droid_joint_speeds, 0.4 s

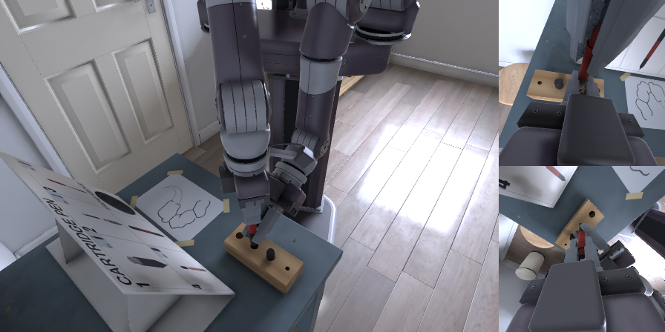R joints -23 46 28 65 0 41 86, 502 1 149, 0 0 -100, -88 -47 0, 15. L joints -23 41 71 65 -1 -56 0, 500 1 79, 78 -35 -52, -41 -91 0, 15. Torso joints 792. Base. Camera 831 119 584, -70 -25 -67, -29 96 -5

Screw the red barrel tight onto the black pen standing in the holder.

[0.00, 0.00, -0.01, 0.00, -0.01, 0.01, 2.07, 0.91, 0.00, 0.00, 0.00, 0.00, 0.00, 0.00, 0.00, 0.91, 0.000, 0.000, 0.000, 0.000]
